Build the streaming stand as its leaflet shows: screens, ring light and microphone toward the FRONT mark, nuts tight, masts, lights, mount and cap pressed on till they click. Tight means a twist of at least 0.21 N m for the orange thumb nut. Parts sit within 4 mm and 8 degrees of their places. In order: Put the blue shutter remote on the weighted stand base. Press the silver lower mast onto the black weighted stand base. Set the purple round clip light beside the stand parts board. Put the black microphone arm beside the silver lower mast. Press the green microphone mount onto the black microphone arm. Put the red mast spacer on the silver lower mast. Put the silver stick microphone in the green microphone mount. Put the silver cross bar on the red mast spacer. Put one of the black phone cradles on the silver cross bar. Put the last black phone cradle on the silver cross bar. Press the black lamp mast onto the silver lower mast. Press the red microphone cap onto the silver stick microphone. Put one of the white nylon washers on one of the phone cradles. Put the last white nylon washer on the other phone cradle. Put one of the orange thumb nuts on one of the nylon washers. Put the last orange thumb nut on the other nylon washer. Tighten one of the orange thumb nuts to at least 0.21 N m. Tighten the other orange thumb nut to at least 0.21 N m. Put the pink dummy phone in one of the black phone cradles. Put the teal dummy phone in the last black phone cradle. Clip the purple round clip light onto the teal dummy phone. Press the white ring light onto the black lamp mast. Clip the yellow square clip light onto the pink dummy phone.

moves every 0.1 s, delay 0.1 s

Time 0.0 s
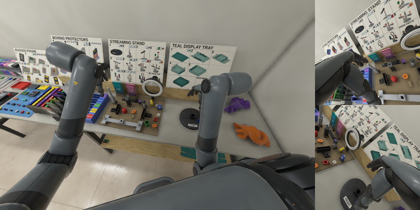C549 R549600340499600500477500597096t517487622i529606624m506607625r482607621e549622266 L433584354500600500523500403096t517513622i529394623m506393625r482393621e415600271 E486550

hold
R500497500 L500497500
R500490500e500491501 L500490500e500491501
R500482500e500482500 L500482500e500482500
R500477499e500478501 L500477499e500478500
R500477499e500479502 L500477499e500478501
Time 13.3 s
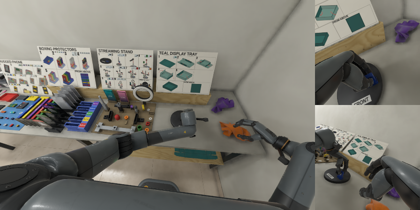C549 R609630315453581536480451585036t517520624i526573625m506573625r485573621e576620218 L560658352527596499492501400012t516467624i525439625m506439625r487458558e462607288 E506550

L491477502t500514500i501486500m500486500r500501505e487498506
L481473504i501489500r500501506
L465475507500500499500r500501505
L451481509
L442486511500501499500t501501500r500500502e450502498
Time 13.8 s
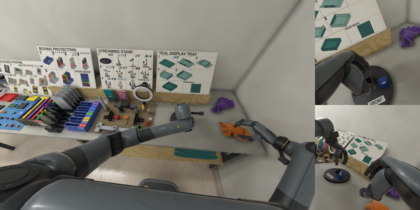C549 R609630315453581536480451585036t517520624i526573625m506573625r485573621e576620218 L548646354528596500492502400041t516482623i526424625m506425625r487460565e452607290 E506550

L439489512e448499496
L439490512499501499500e450497493
L440491512e452494490
L440491512e454491489
L439491512500500499500e455488488
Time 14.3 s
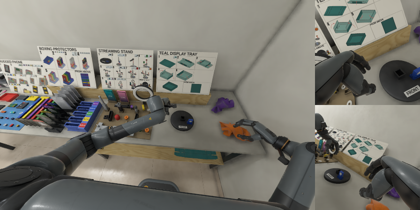C549 R609630315453581536480451585036t517520624i526573625m506573625r485573621e576620218 L515640361530595499491502400041t517482623i526424625m506424625r487460567e425607287 E506550

L439490512
L439490512499501499500
L440491512499501499500
L440491512
L440491512500500499500e467473486
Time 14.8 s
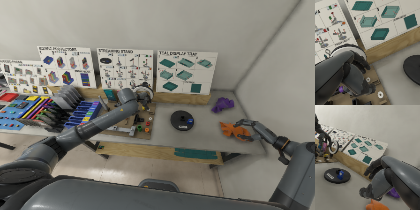C549 R609630315453581536480451585036t517520624i526573625m506573625r485573621e576620218 L482634368532595498490501401041t517482623i526424625m506424625r487460567e402598279 E506550

L440491512
L439491512499500499500
L439491512499501499500
L440490512
L440490512500500499500
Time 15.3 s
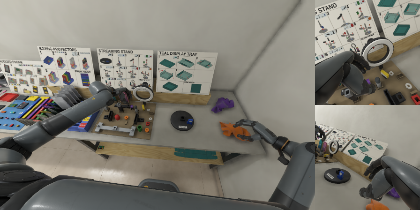C549 R609630315453581536480451585036t517520624i526573625m506573625r485573621e576620218 L448630375534594497489501401041t517482623i526424625m506424625r487460567e386583272 E506550

L440490512
L439490512499500499500
L440491512
L441493512500500499500
L444504511
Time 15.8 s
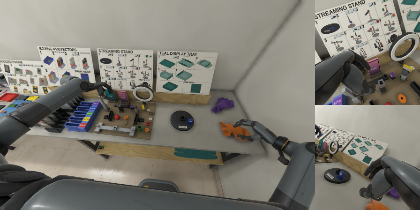C549 R609630315453581536480451585036t517520624i526573625m506573625r485573621e576620218 L415624381536593497489501401041t517482623i526424625m506424625r487460567e380572270 E506550

L451518510500501500500
L468531506
L484537503500500500500
L494535501
L499528500
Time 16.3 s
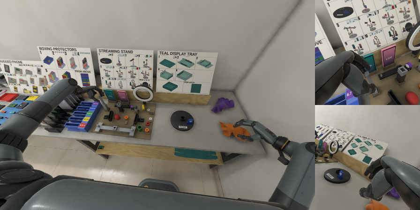C549 R609630315453581536480451585036t517520624i526573625m506573625r485573621e576620218 L396638385538593496488501401041t517482623i526424625m506424625r487460567e385578275 E506550

L500520499
L500513499
L500507500
hold
hold
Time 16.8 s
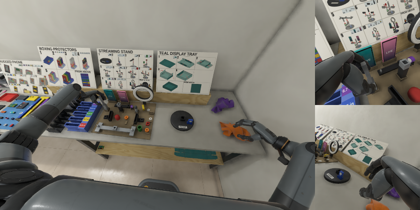C549 R609630315453581536480451585036t517520624i526573625m506573625r485573621e576620218 L396646385537593496488501401041t517482623i526424625m506424625r487460567e388582277 E506550

hold
hold
L500508500t500497500i500503500m500503500
L500517501499501500500t500492500i499508500m500509500
L500521501t500488500i499512500m500512500
L500520500t500489500i499512500m500513500
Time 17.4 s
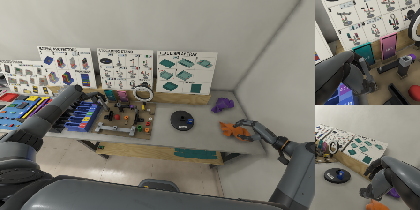C549 R609630315453581536480451585036t517520624i526573625m506573625r485573621e576620218 L396651385537593495487500401031t517477623i526429625m506430625r487460567e390584279 E506550

L500514500t500490500i500505500m500506500
L500507500t500503500i500503500m500501499
Lt501489496i499507497m500507496r500500499
L500504499t502474490i499514495m500514493r500500497
Lt504463483i499518493m500519492
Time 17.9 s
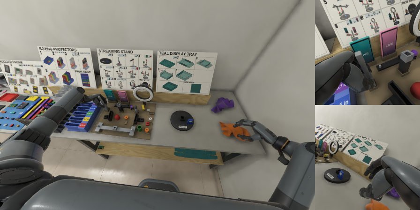C549 R609630315453581536480451585036t517520624i526573625m506573625r485573621e576620218 L396656386537593495487500401018t517471623i525437624m506437624r487460566e393586281 E506550

L500501499m500518492r500500497
Li498519493r500500497
Lm500519491r500500497
Lr500500497
hold
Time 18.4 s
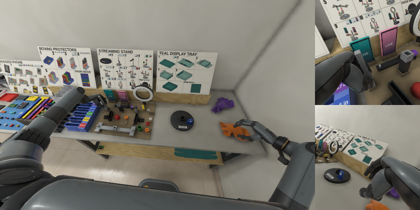C549 R609630315453581536480451585036t517520624i526573625m506573625r485573621e576620218 L396656386537593495487500401016t517469623i525437624m506437624r487460561e393586281 E506550

L499500499r500499497
L499494499
L500487500
L500475500t505467485i499518493m500518492r500499498e488487494
L501465499
L505455499
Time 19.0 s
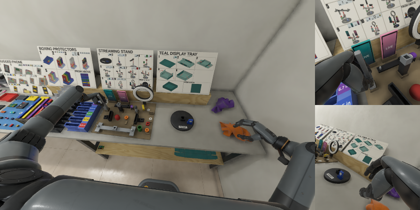C549 R609630315453581536480451585036t517520624i526573625m506573625r485573621e577620218 L396650385537593495487500401016t516470623i525438624m506437624r487459557e390583278 E506550

L511449499t505468486i499517493r500499500
L526455497m500517492
L542467494t505469486
L553484492i499517494
L558496491
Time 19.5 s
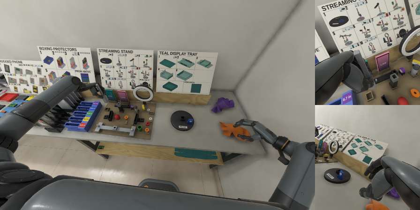C549 R609630315453581536480451585036t517520624i526573625m506573625r485573621e577620218 L407627384536593495487500401016t517470623i525438624m506438624r486457557e382573272 E506550

L559502490500499499500
L559503491
L559503491
L559503490
L560503490e514519510
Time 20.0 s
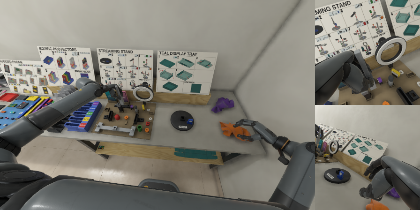C549 R609630315453581536480451585036t517520624i526573625m506573625r485573621e576620218 L439627378537593496488500401016t517469623i525437625m506438624r486457557e384578272 E506550

L560503490e517520513
L559503491500499499500e521522514
L558504491
L558503491t504470487
L559503490
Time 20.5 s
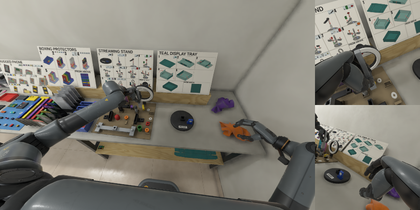C549 R609630315453581536480451585036t517520624i526573625m506573625r485573621e576620218 L472629373537593496489500401016t517469623i525437625m506438624r486457557e394590279 E506550

L559503490
L559503491
L559503491500499500500e538514517
L559503491e539511517
L558503490e541509515
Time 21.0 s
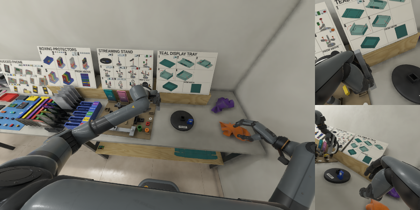C549 R609630315453581536480451585036t517520624i526573625m506573625r485573621e576620218 L505631368537593496490500400016t517470623i525437625m506438624r486457557e414600288 E506550

L558503490e543508512
L556504491e544505510
L552506491e542503508
L544509492500499499500e536502505
L535514494e530502502
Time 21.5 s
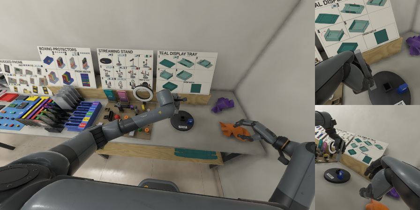C549 R609630315453581536480451585036t517520624i526573625m506573625r485573621e576620218 L537634362537593496490500400016t517470623i525437625m506438624r486457557e437603295 E506550

L522519496e520502498
L511520498
L503518499
L500513499
L499506500
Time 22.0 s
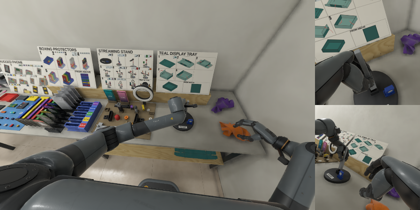C549 R609631315453581536480451585036t517520624i526573625m506573625r485573621e576620218 L548644360538593496491500400016t517470623i525437625m506438624r486457557e447605294 E506550

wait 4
L499499500
hold
hold
hold
L499501500502501501500
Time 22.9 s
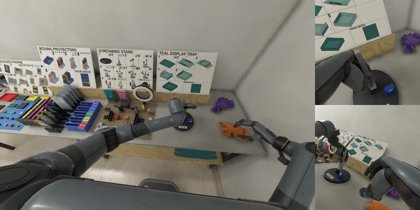C549 R609630315453581536480451585036t517520624i526573625m506573625r485573621e576620218 L548645360538593496491500400016t517470623i525437625m506438624r486457557e447605293 E506550

L499502500503501502500
L500503500
L500504500
L500505500501500500500
L500505499
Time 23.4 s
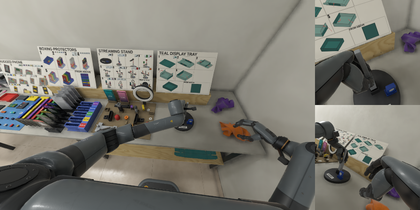C549 R609630315453581536480451585036t517520624i526573625m506573625r485573621e576620218 L548647361536593499490503401016t517470623i525437625m506438624r486457557e447606293 E506550

L500507499
L499509500
L499510500
L500510500t503470488i499518493m500516493
L500508500
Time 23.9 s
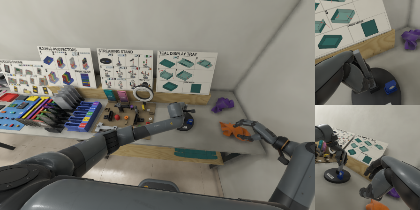C549 R609630315453581536480451585036t517520624i526573625m506573625r485573621e576620218 L548652361536593499490503401016t517470623i525437625m506438625r486457557e448607292 E506550

L500505500
L500503500
L499504500
L499504500
hold
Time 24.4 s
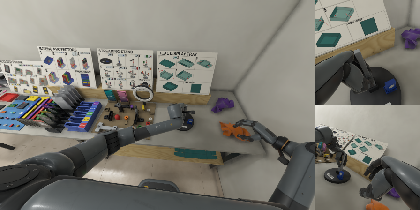C549 R609630315453581536480451585036t517520624i526573625m506573625r485573621e576620218 L548653361536593499490503401016t517470623i525437624m506438625r486457557e448607291 E506550

L499503500
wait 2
L499502500t501484495i499509497m500509497
Lt500499500i500501500m500501500
L499501500t500501500i500499500m500499500
Lt500501500i500498500m500498500
L500500500t500501500i500498500m500498500
L500498500t500502500i500498500m500498500
L500492500t500508500i501492500m500492500r500501504
L499485500t500513500i501487500m500487499r500501505e496496506
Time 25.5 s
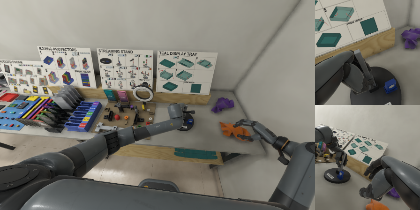C549 R609630315453581536480451585036t517520624i526573625m506573625r485573621e576620218 L548653360536593499490503401023t517473623i525434625m506434625r486457557e448607291 E506550

L499475500i501489500r500501505
L500466500t500506500r500501505
L500455501r500501505
L498447501r500501504e497487514
L490445503500500501500e492485515
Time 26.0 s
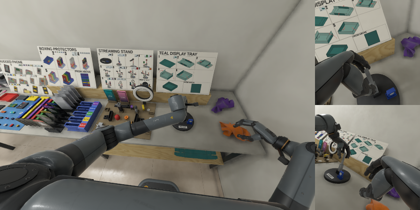C549 R609630315453581536480451585036t517520624i526573625m506573625r485573621e576620218 L548634361536593500490503401047t517485623i526422625m506422624r487459565e446604295 E506550

L479448506e487486513
L464461510499500502500
L451477514499500504500
L444490515500499504500
L442496516500499504500
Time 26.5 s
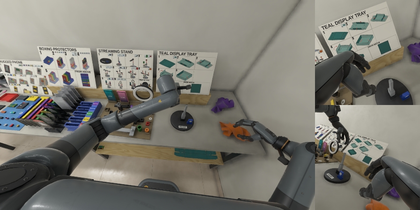C549 R609630315453581536480451585036t517520624i526573625m506573625r485573621e576620218 L529613366533595500491503400047t517485623i526421625m506422624r487460566e436598300 E506550

L442499516499499504500e462493493
L443499516499499504500
L443499515499500504500
L443499515500500504500
L442499516500499504500
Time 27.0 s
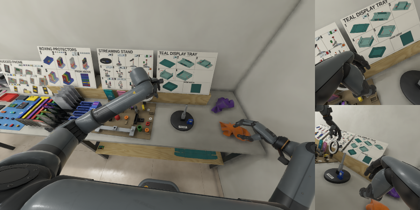C549 R609630315453581536480451585036t517520624i526573625m506573625r485573621e576620218 L497612374526597499492501400047t517485623i526421625m506422624r487460566e416595295 E506550

L442499516499499504500
L443499516499499504500e473485490
L443500516500499504500
L443505515500499504500
L447513514499499503500
